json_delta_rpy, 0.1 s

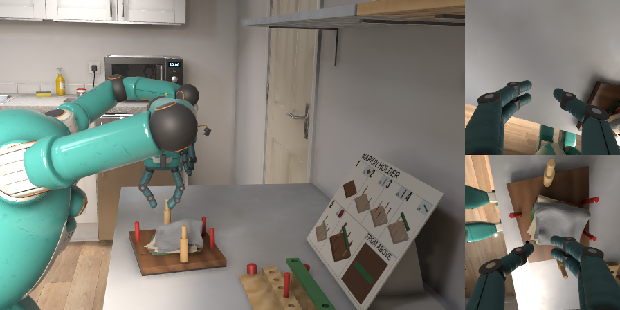R 374 -46 145, 0 1 -100, 100 -1 0, 26, tips 0 -22 145, 12 21 147, -12 21 147. L 471 290 144, -1 0 -100, 26 -97 0, 34, tips 0 26 146, 12 -25 147, -12 -25 146. Base. Camera 295 -1336 559, 19 96 -22, 98 -19 3

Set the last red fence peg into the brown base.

{"right": {"position": {"x": 13.7, "y": -17.7, "z": 0.5}}}
